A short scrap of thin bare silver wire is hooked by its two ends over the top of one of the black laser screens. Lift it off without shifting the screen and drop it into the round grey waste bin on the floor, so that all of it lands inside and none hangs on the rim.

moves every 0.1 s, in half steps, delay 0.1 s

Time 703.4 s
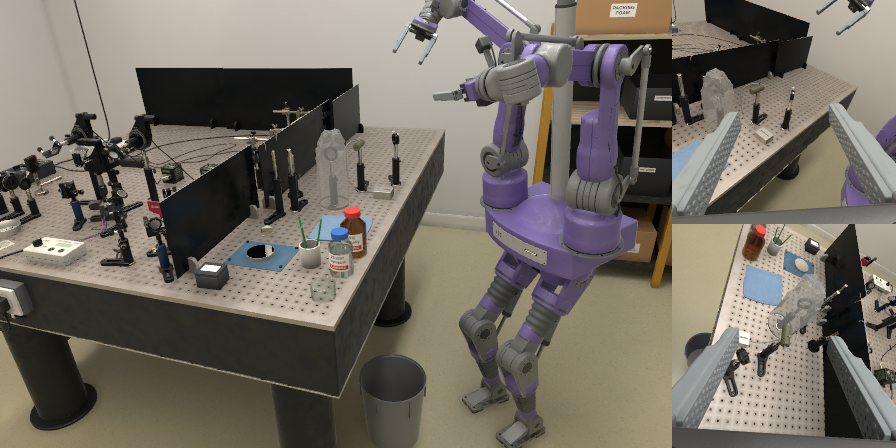C527 R553565670450559436414460531080e628562624 L562565547471523593590474535080e655560560

hold
R492500503501500504500
R479500508501502508495
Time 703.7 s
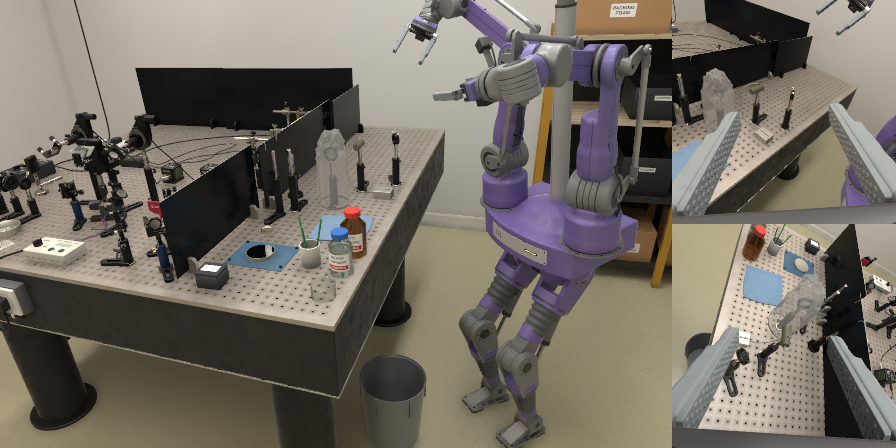C527 R553565670449558437414459531080e628562624 L562565547471523593590474535080e655560560

R454500517505504515500
R429500525507508525500
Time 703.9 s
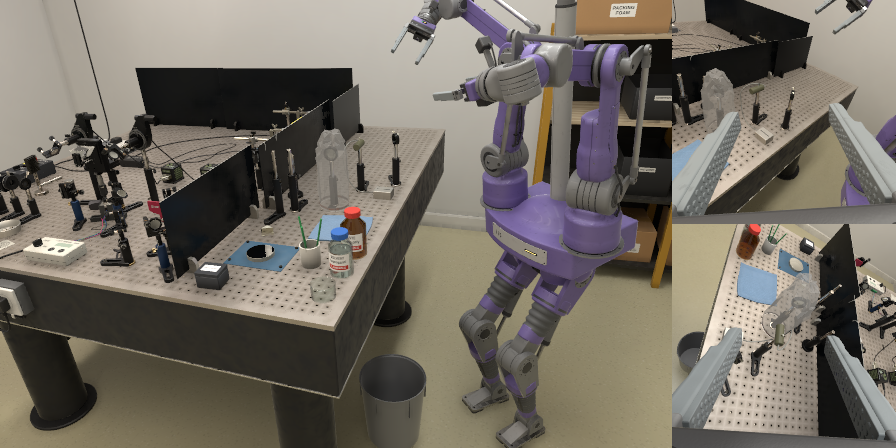C527 R550564671447557437416456531075e628562624 L562565547471523593590475535080e655560560

R406498530507510535500
R387496529508514541495
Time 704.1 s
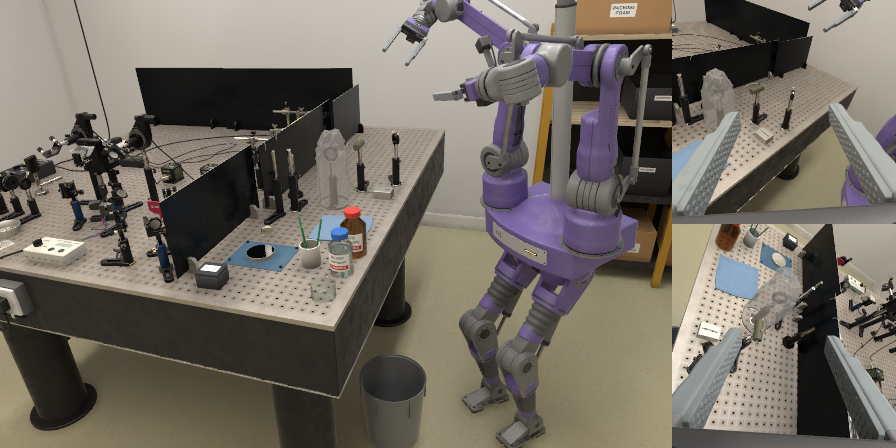C527 R541565674439553441422447533075e628562626 L562565547471523593590475535080e655560560

R378494523506518542500
R376494513502520542500
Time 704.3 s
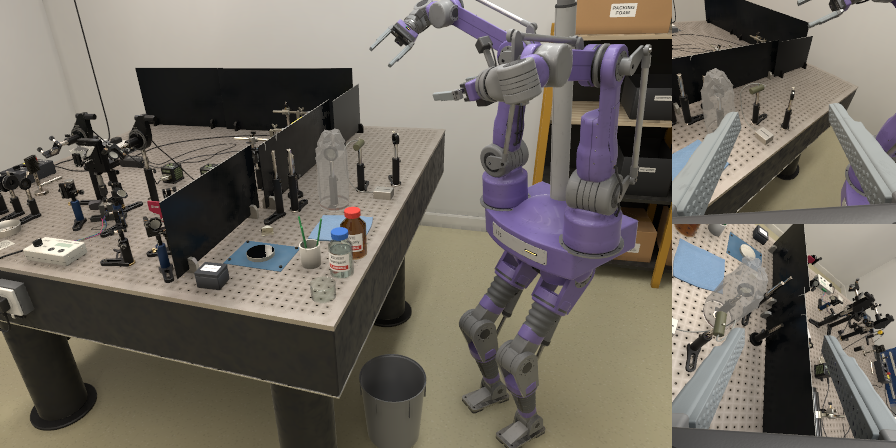C527 R529564677429544445433435535070e628561627 L562565547471523593590475535080e655560560

R376496503495522540500
R379498492490526536495
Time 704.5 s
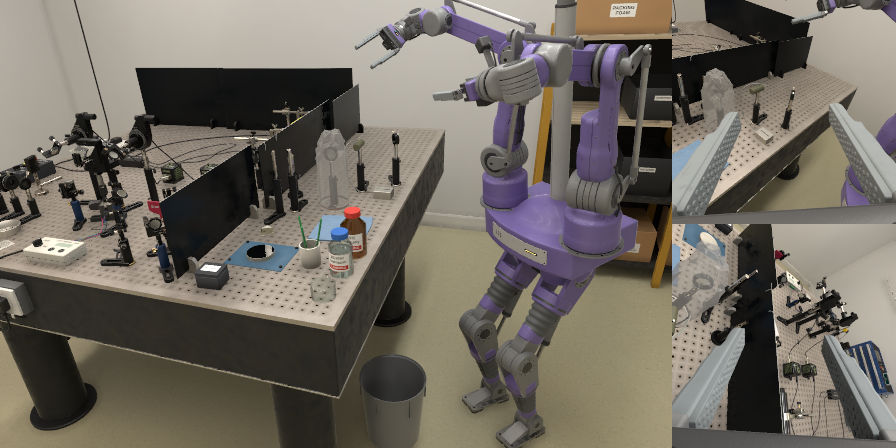C527 R515564678420533450446426539070e629561629 L562565547471523593590475535080e655560560

R384506479483530532500
R392516465476532527500
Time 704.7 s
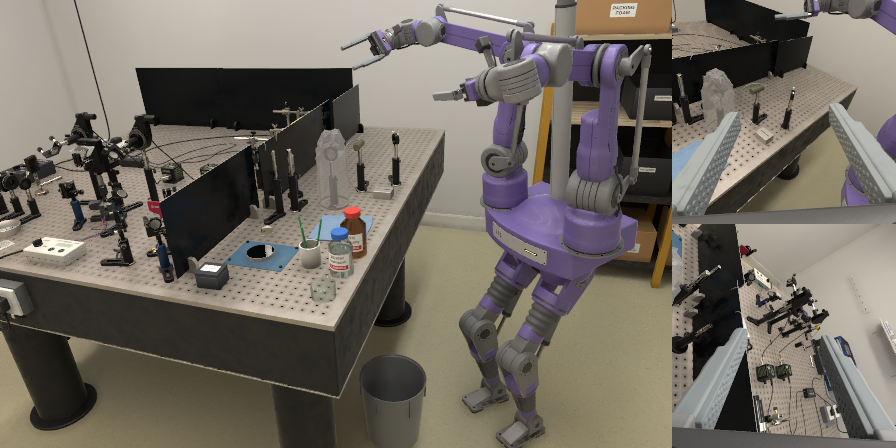C527 R502564677412520457459422547065e630560630 L562565547471523593590475535080e655560560

R404528455471534518500
R418540450467534508495
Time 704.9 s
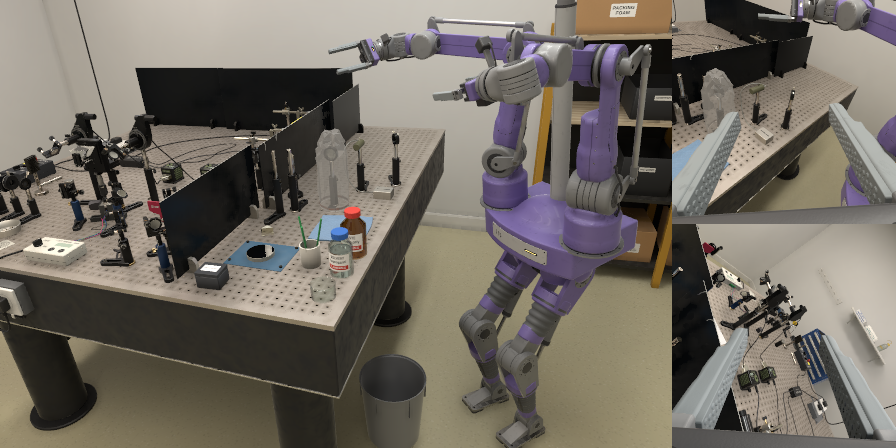C527 R491566673406508466472424558065e632560631 L562565547471523593590475535080e655560560

R433550447463534499500
R445558447460534493500
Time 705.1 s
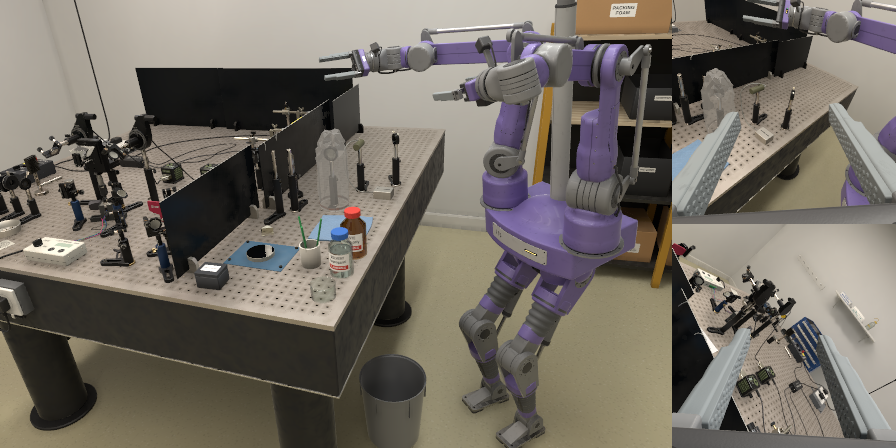C527 R482570667403503477481432570060e635560633 L562565547471523593590475535080e655560560

R455558453459534489500
R462554460461534487495
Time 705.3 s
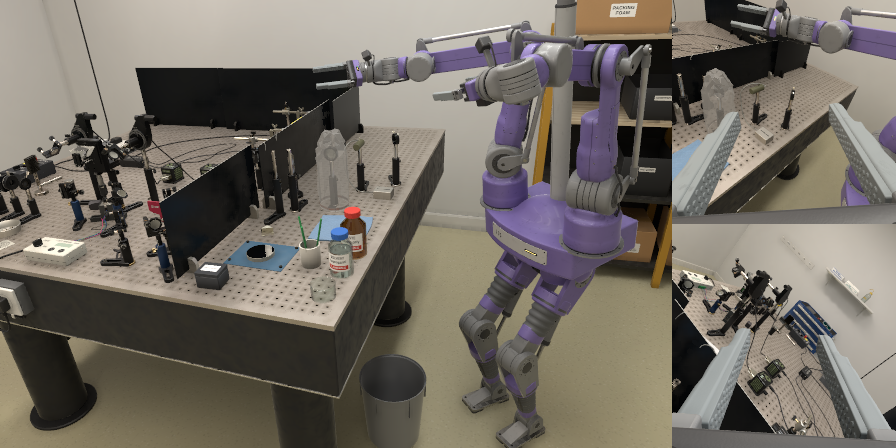C527 R477577662401503488489444582060e637560635 L562565547471523593590475535080e655560560

R464544470463536485500
R464532482465540486500
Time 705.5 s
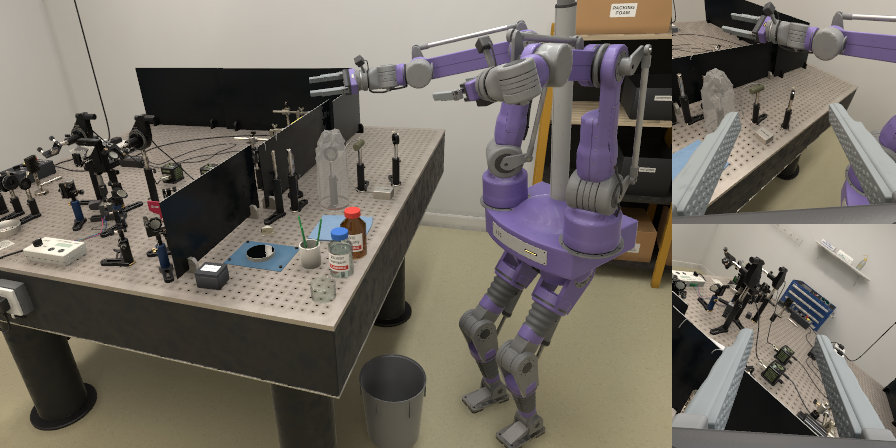C527 R473582658400508500497456590055e636560638 L562565547471523593590475535080e655560560

R462518495467544488500
R462510505469548487495
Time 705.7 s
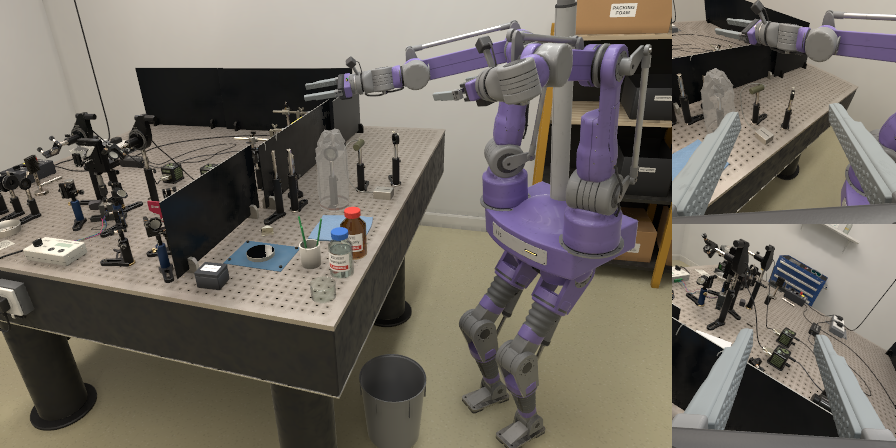C527 R469585657402513514509468594055e634559640 L562565547471523593590475535080e655560560

R468514512472546481500
R474524515475542472500
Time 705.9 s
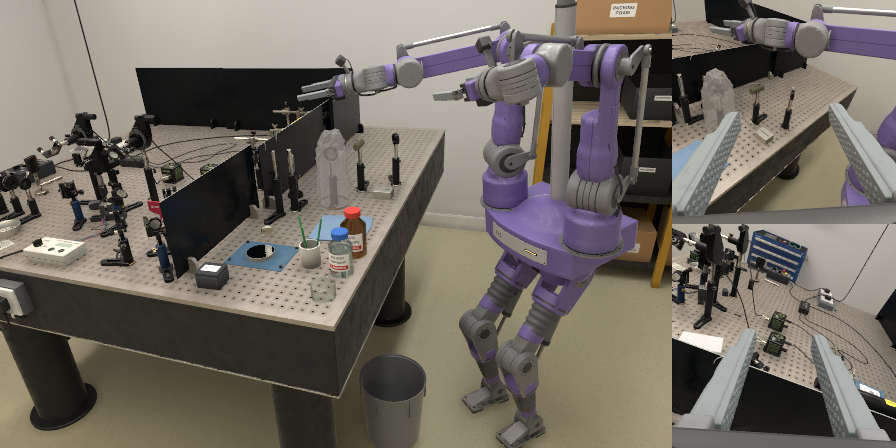C527 R465586657407521529525478594050e628559642 L562565547471523593590475535080e655560560

R481536510475536462500
R489546498476528456495
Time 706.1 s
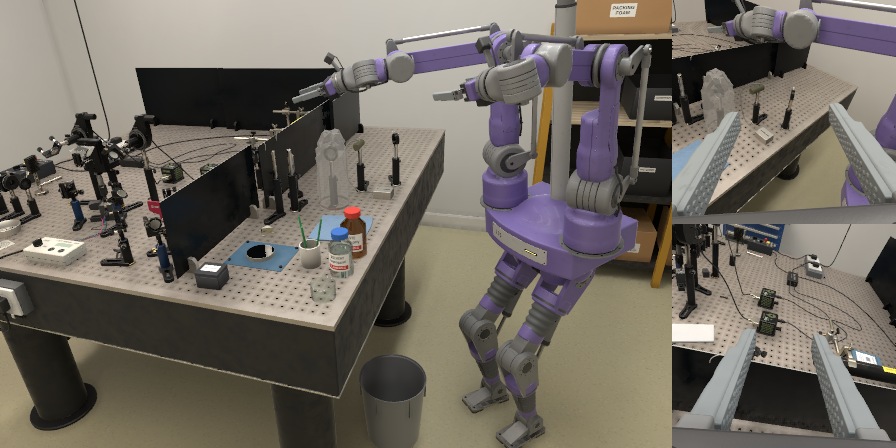C527 R462589659415535540536483592050e621560642 L562565547471523593590475535080e655560560

R497552482475518452500
R503552471475508452500
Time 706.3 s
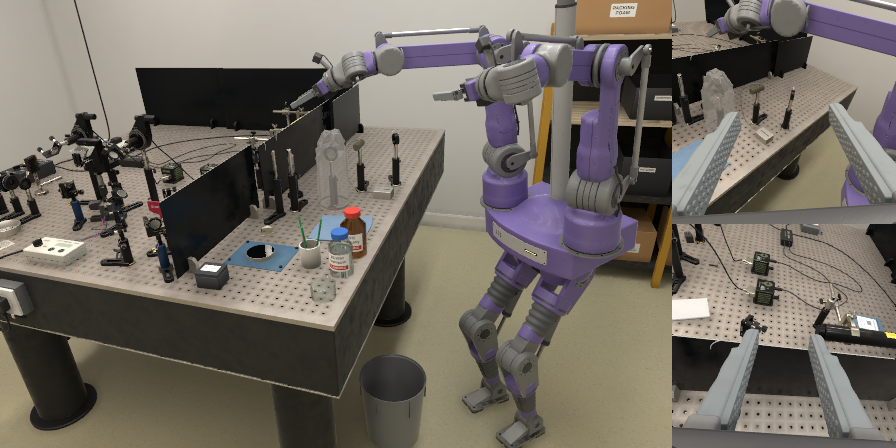C527 R462594658426552543542485590045e613561641 L562565547471523593590475535080e655560560

R508544466474502456500
R510534466477498462495
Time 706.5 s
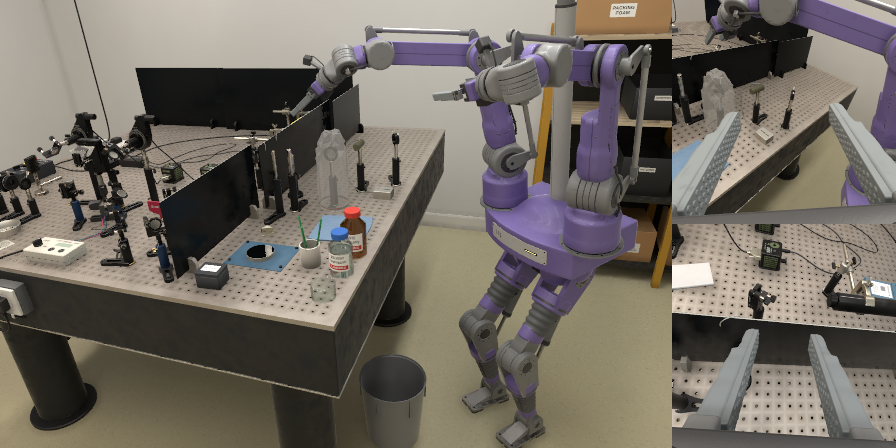C527 R462600654438568539541486590045e606563640 L562565547471523593590474535080e655560560

R507522470481496473500
R504512479487496482500
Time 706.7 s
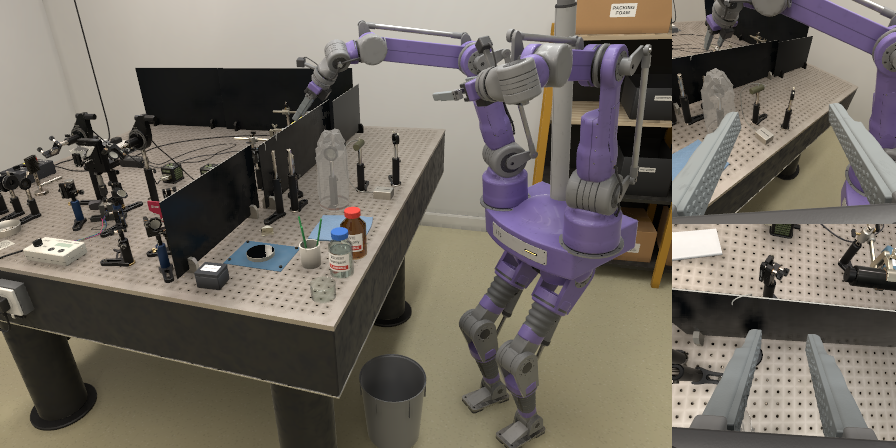C527 R463603651447579532539489592040e599565640 L562565547471523593590475535080e655560560

R504506487
R501502496497498496500
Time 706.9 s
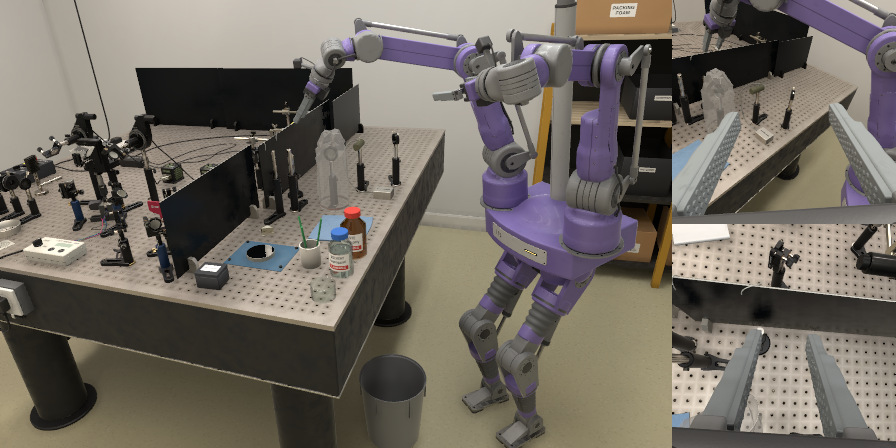C527 R463604649451582528537490592040e596566640 L562565547471523593590474535080e655560560

hold
hold
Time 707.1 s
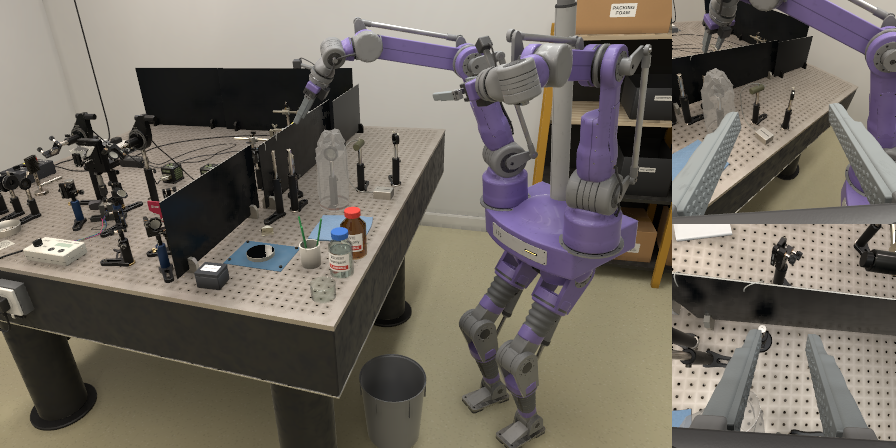C527 R464604648451583527536491593040e596567640 L562565547471523593590475535080e655560560

R498502500
R491506496
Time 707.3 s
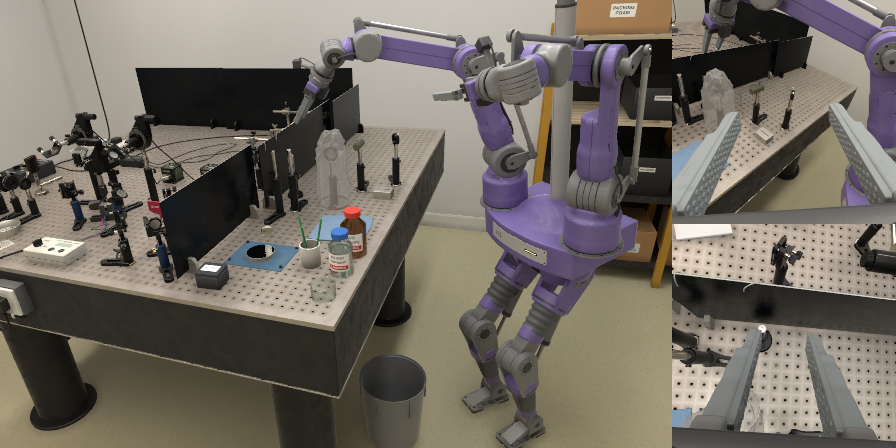C527 R464604648451583527536491593040e595567640 L562565547471523593590475535080e655560560

R482514491502500500500
R467524486
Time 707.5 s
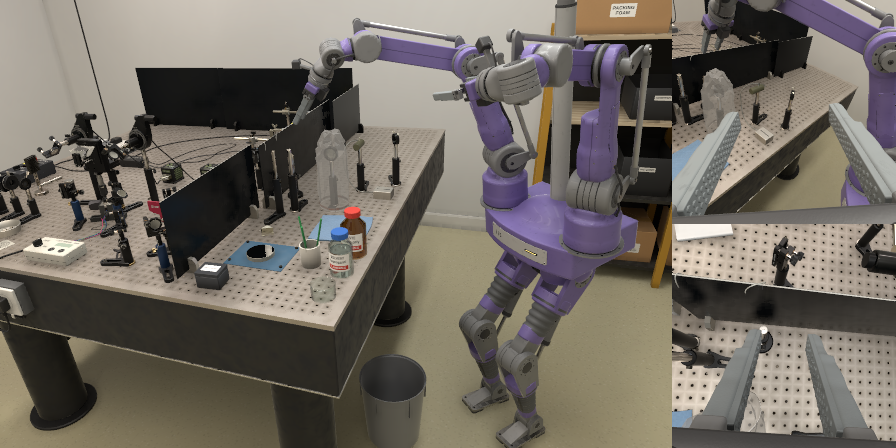C527 R462605648451583527536491593040e595567640 L562565547471523593590475535080e655560560

R454534480502498500500
R447538477502498500500
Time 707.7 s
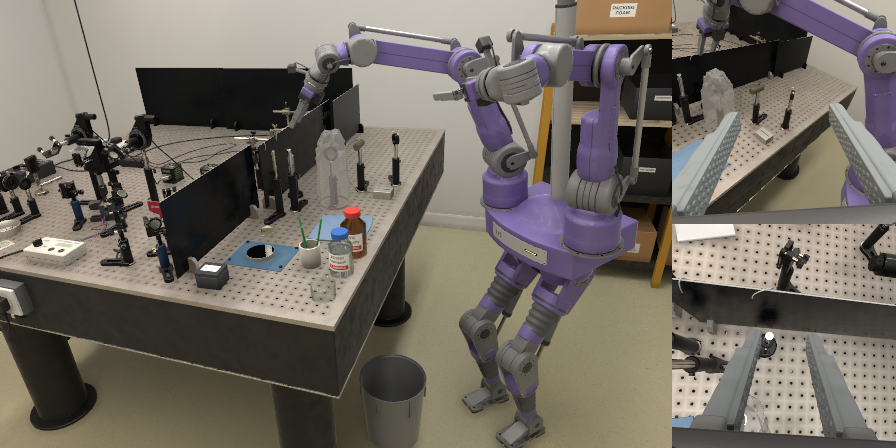C527 R458608646452583528536490593040e592569639 L562565547471523593590475535080e655560560

R447538477502498500500
R460528481
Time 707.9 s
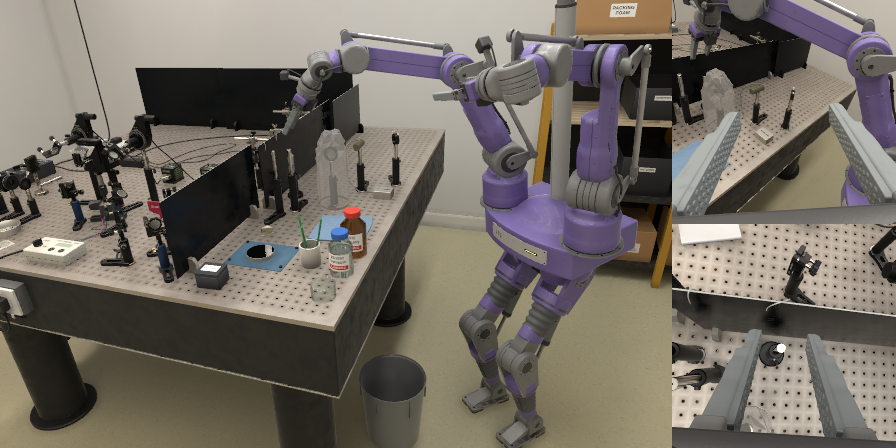C527 R453612644452583528535489593040e586572638 L562565547471523593590475535080e655560560

R475518486
R489508494
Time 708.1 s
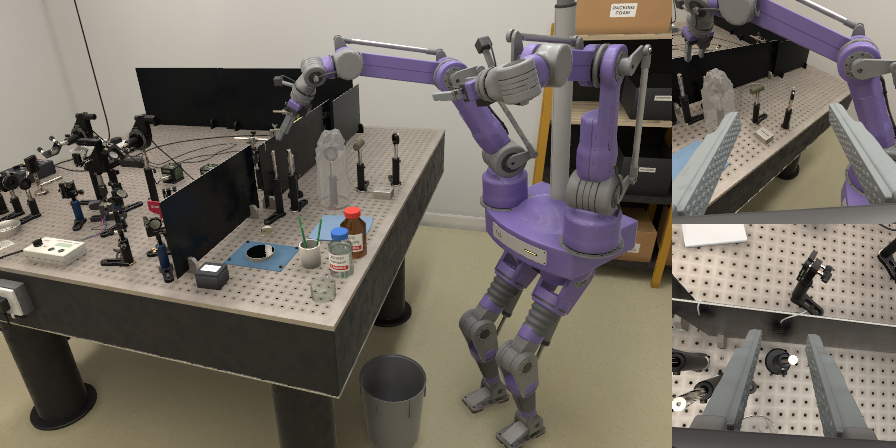C527 R449615642452583528535489593040e581575638 L562565547471523593590474535080e655560560

hold
hold
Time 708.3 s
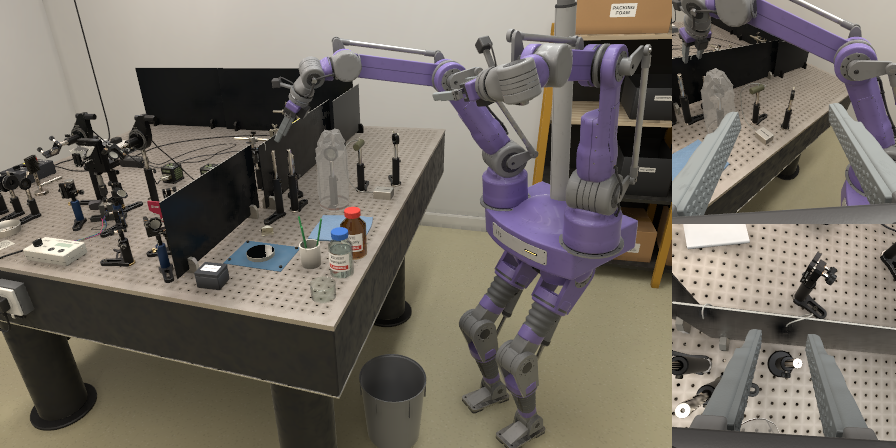C527 R448615641452583528535489593040e580576637 L562565547471523593590475535080e655560560

R497504505502500500478
R493508507
R491510508
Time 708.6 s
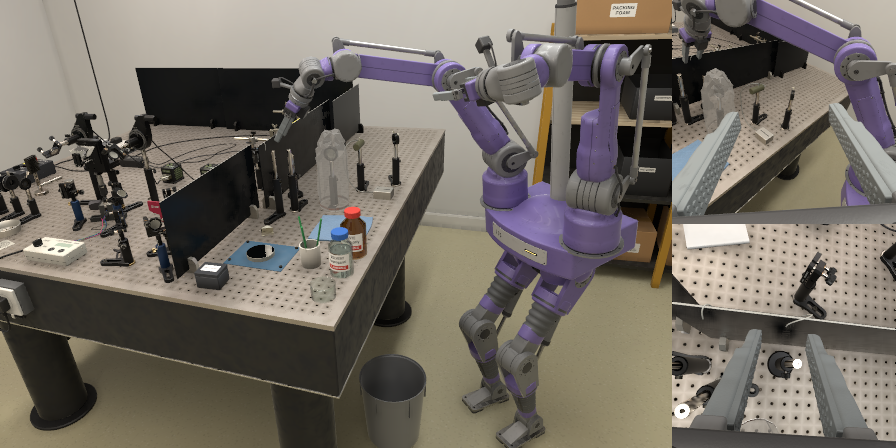C527 R448616642452583529535488593040e579576637 L562565547471523593590475535080e655560560

R491510508
R491506506
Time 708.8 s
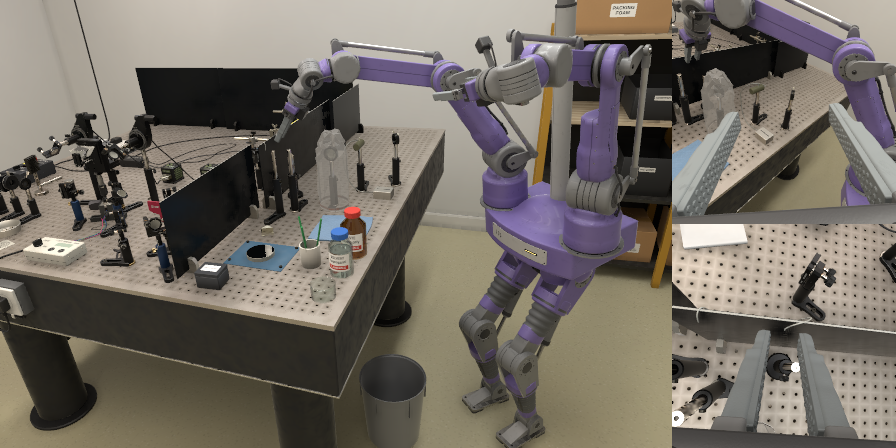C527 R447617642452583529535488593018e578577637 L562565547471523593590474535080e655560560

R492504503
R496502503
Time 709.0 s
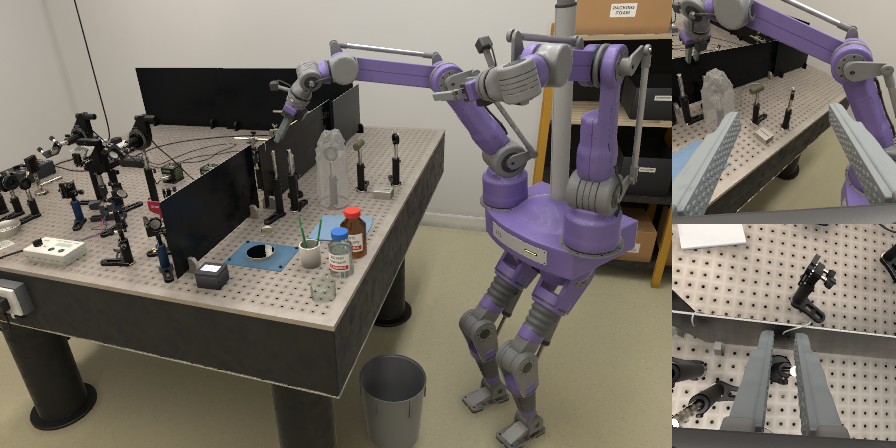C527 R446618643452583529535488593018e578578637 L562565547471523593590475535080e655560560

hold
R500500500
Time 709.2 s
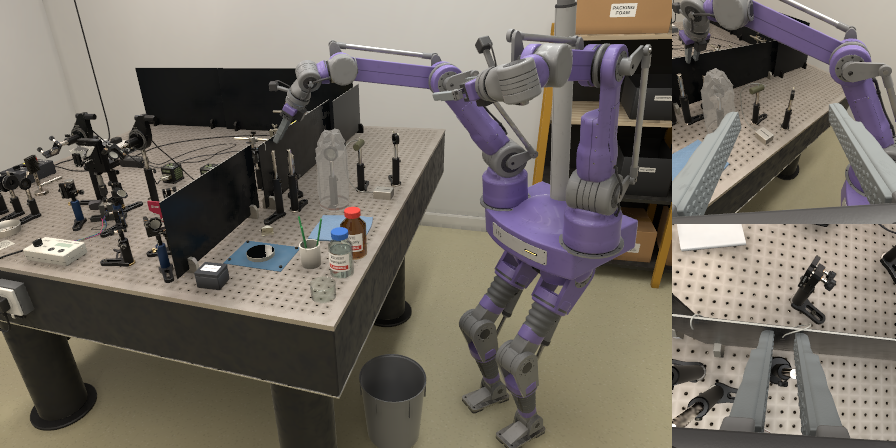C527 R445618643452583529535488593018e577578638 L562565547471523593590474535080e655560560

R500500500500500500482
hold
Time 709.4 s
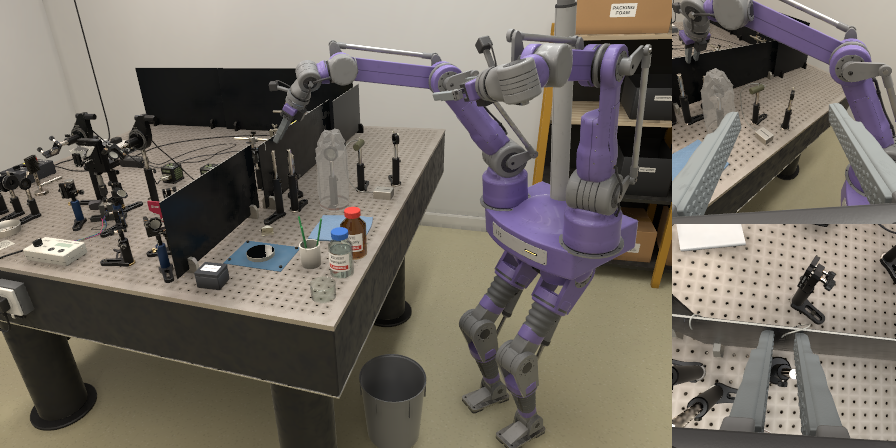C527 R445618644452583529535488593018e577578638 L562565547471523593590475535080e655560560

hold
hold
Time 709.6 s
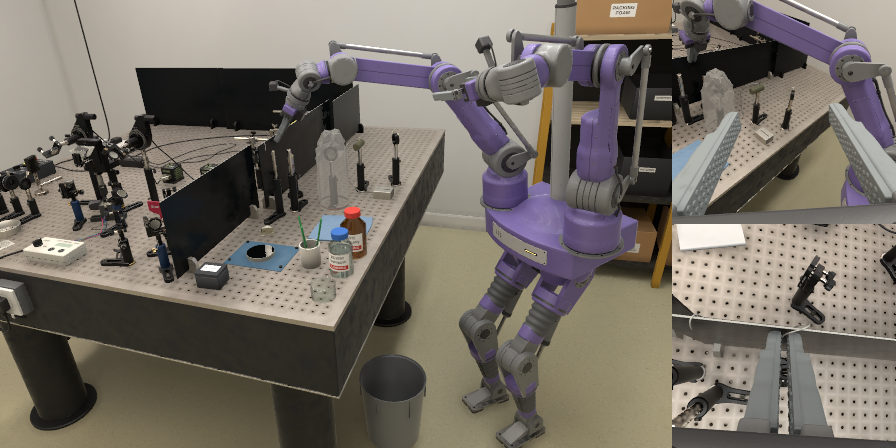C527 R445618644452583529535488593000e577578638 L562565547471523593590474535080e655560560

hold
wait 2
R500494498
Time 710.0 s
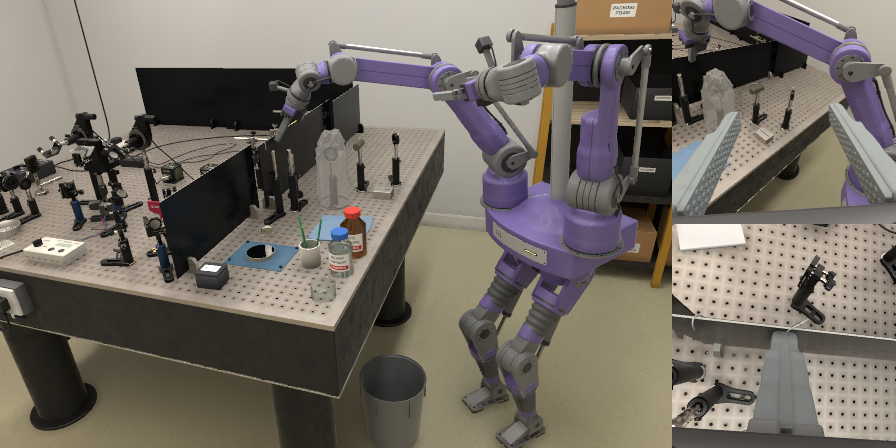C527 R445618644452583529535488593000e577578638 L562565547471523593590475535080e655560560

R502484498500500502500
R502470500503498504500
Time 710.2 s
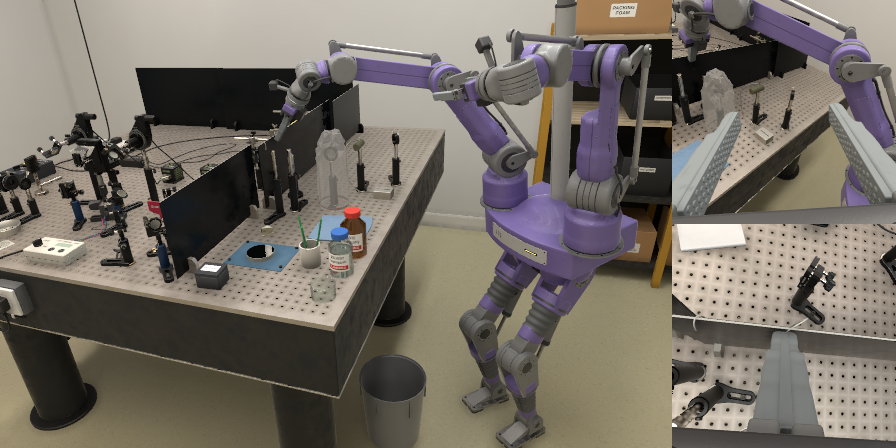C527 R445617643452583529535488593000e577578638 L562565547471523593590474535080e655560560

R502456500505498507500
R502444500508498511500
